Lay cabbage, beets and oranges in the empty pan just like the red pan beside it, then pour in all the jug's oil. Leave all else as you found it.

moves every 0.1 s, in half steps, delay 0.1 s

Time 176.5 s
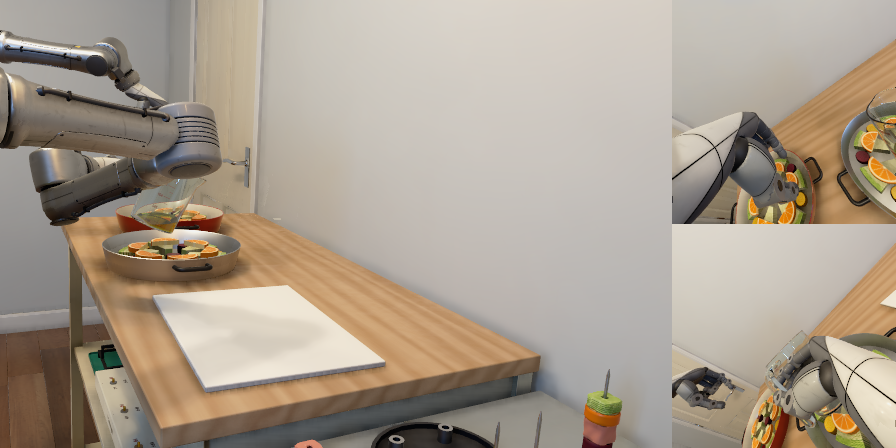C511 R382541586480508598596522518004t517543633i524565635m506562634r489559630e437517492 L385531645500600500413500451024t514477634i516421636m507453580r489457571e278480603

R432466477493506535500t500518492e465482530
R449470480494506533500t500518493e470462527
R460474484495504526500t500518493e477460521
R479484489496502516500t500518493i498484494r500498499e490478509
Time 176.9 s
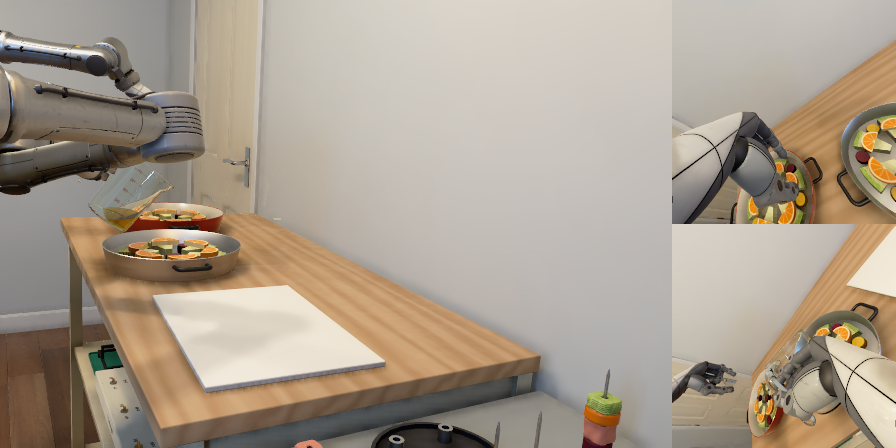C511 R369535582482509598588546512004t517543633i524564635m506562634r489559631e431511497 L385531645500600500413500451024t514477634i516421636m507453580r489457571e278480603

R490492494t500518493e495492503
Rt500518492e497496503
Rt499518492
Rt499518492
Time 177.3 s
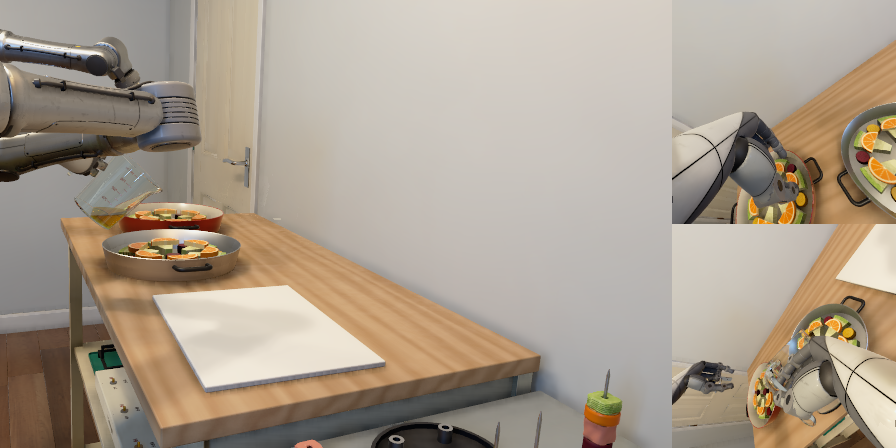C511 R367534581482510598586550511004t517543633i524564635m506562634r489559630e430510498 L385530645500600500413500451024t514477634i516421636m507453580r489457571e278479603

Rt499518493
Rt499518493
R504496499500500506500t499518493e505496497
R515492502496500518500t499518493e518482489
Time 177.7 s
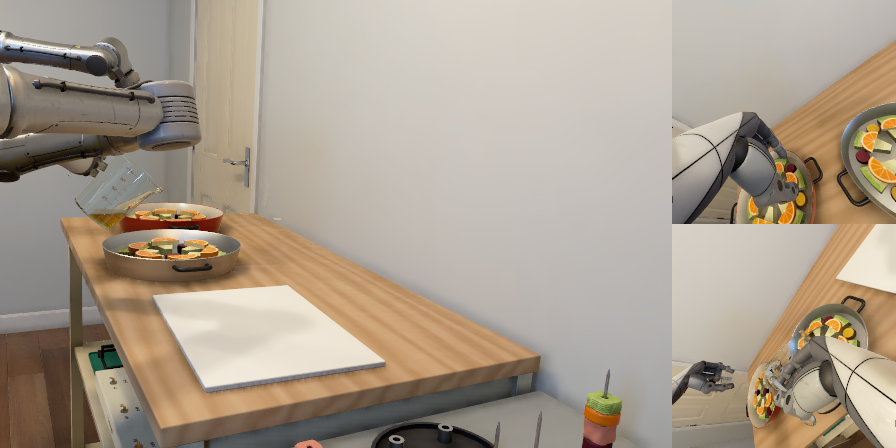C511 R367534581482510598586550511004t517543633i524564635m506563634r489559631e431510498 L385531645500600500413500451024t514477634i516421636m507453580r489457571e278480603

R524490504493500529500t499518492e530480480
R528492503492500533500t499518492
R530494504491500536500t499518492
R532498504491498537500t499518493
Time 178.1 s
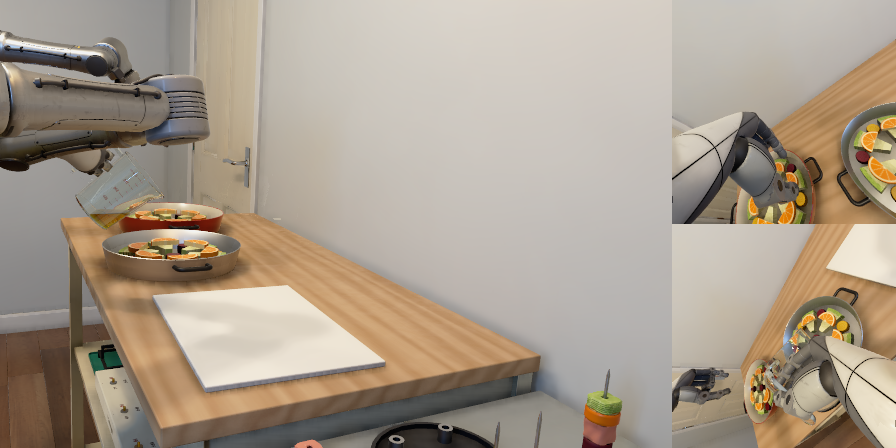C511 R371533583481510598576565508004t517543633i524564635m506563634r489560631e435508494 L385531645500600500413500451024t514477634i516421636m507453580r489457571e278480603

R536502505490498540500t499518493
R538506504490500540500t499518493
R541508506490500540500t499518492
R539510508490500540500t499520492i498484494m500496499e531544461
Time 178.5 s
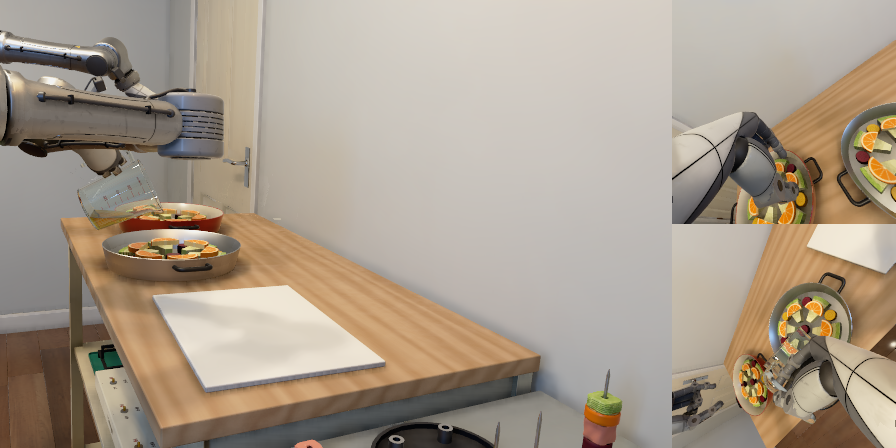C511 R379534585477512597555584503004t517543633i524564635m506563634r489560631e443514486 L385531645500600500413500451024t514477634i516421636m507453580r489457571e278480603

R541508508490500540500t499520492
R543502507492500539500t499520492r500496498
R545494507492500541500t499520492
R548488508490500542500t499520492
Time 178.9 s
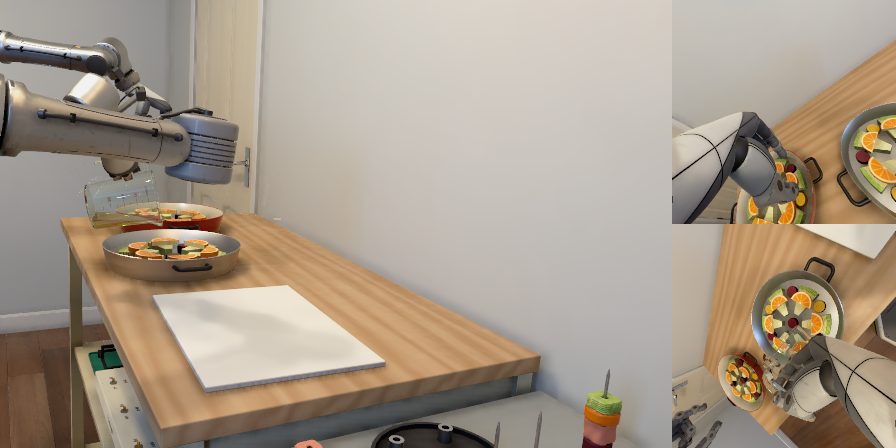C511 R388536587473511596526597496004t517542633i524563635m506563635r489561631e451522477 L385531645500600500413500451024t514477634i516421636m507453580r489457571e278480603

R548484508490498542500t499520491
R550484510490498540500t499520491
R550488510490500540500t499520491i498486494e511510480
R548492508491500537500t499520491
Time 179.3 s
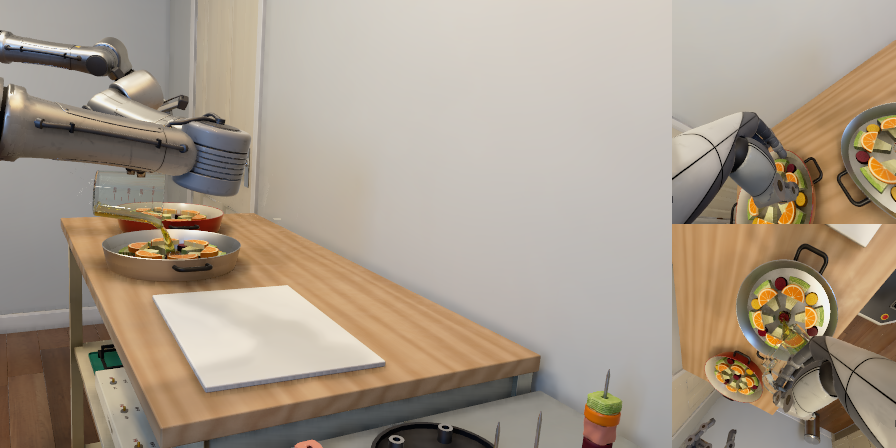C511 R398534590470510595497599488004t517542633i524562635m506563635r489562631e455523471 L385531645500600500413500451024t514477634i516421636m507453580r489457571e278480603

R546496509493500535500t499520492
R545496507492500531500t499520492
R541498506493500527500t498521492
R530500504495500522500t498521492i499487495
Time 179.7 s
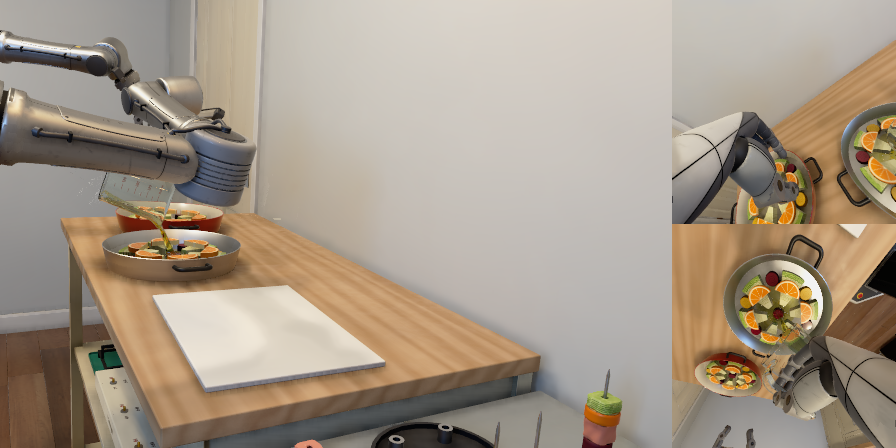C511 R407533592468508594475595483004t517542633i523562635m506563635r489562631e456525469 L385531645500600500413500451024t514477634i516421636m507453580r489457571e278480603

R517500502498500515500t498521492
R506498498t498521491
Rt498521491
R499498496t498521491
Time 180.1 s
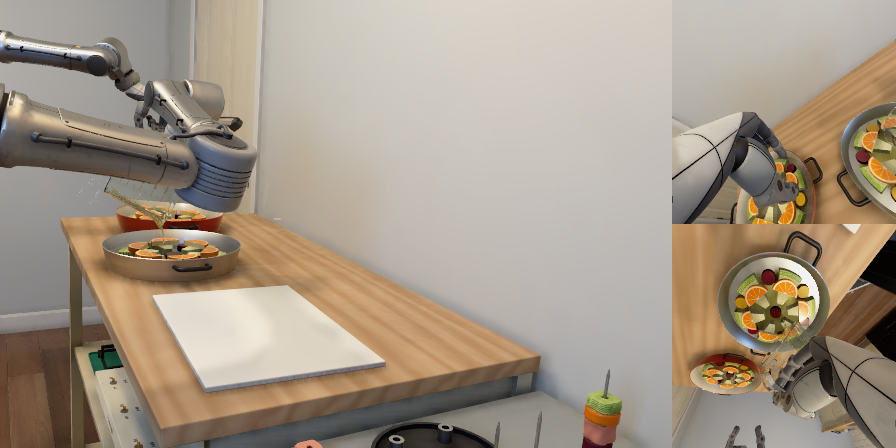C511 R411533593467507594465592481004t517542633i524562635m506563635r489562631e456527468 L385531645500600500413500451024t514477634i516421636m507453580r489457571e278480603

Rt498521492
Rt498521492
Rt498521492
Rt498521491
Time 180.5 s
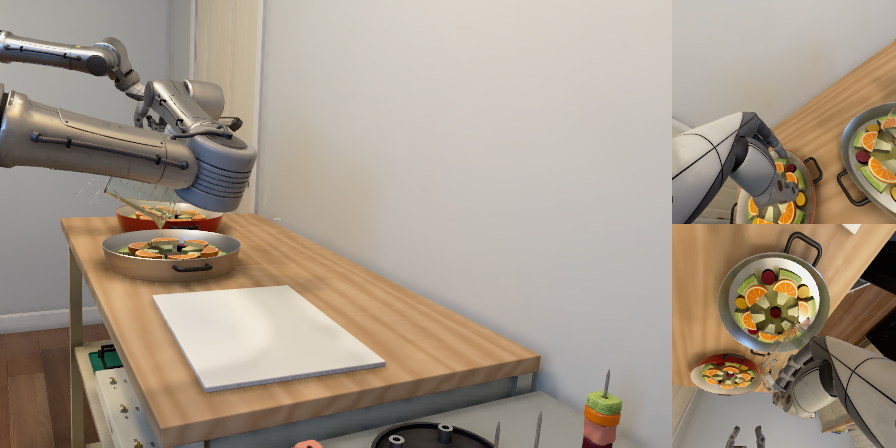C511 R411534593467507594465592481004t517542634i524562635m506563635r489562631e456527468 L385531645500600500413500451024t514477634i516421636m507453580r489457571e278480603

Rt498521491
Rt498521491
Rt498521491
Rt498521491
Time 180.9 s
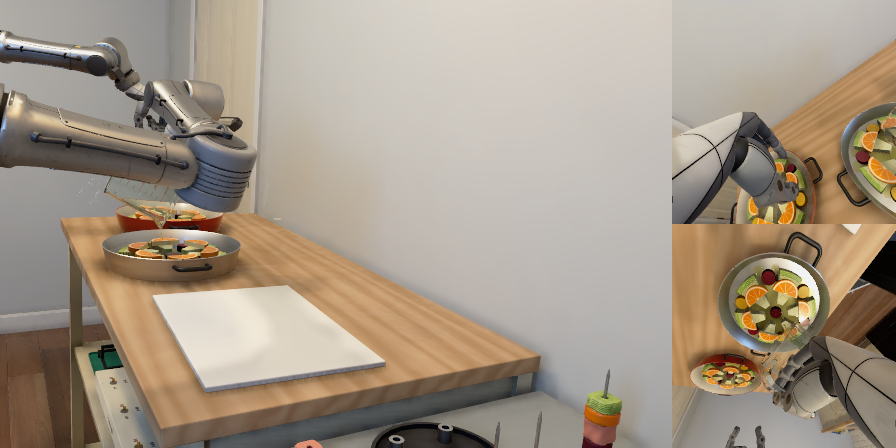C511 R411534593467507594465592481004t517542634i524562635m506563635r489562631e456527468 L385531645500600500413500451024t514477634i516421636m507453580r489457571e278480603

Rt498521491
Rt498521491
Rt498521491
Rt498521491
